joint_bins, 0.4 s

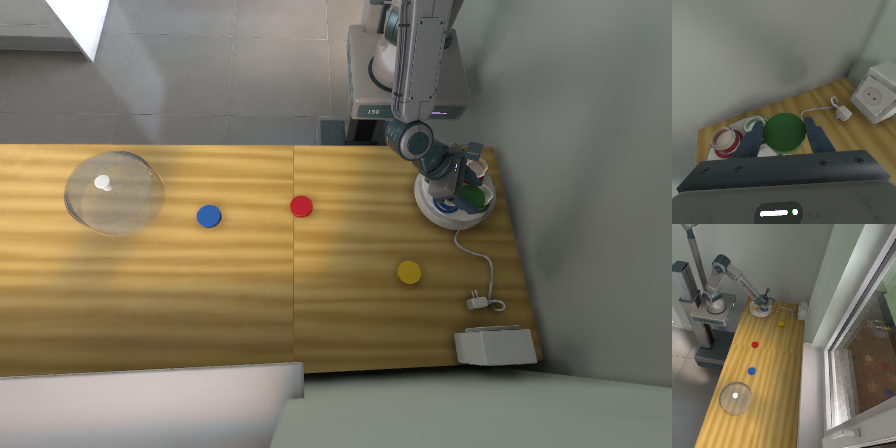R joints 33 22 25 122 66 51 49, 525 94 190, 27 78 -57, 95 -32 0, 58. Torso joints 475. Camera 816 -267 827, -34 9 -94, 4 100 8

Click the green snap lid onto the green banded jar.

110 147 140 143 135 112 95 112 128
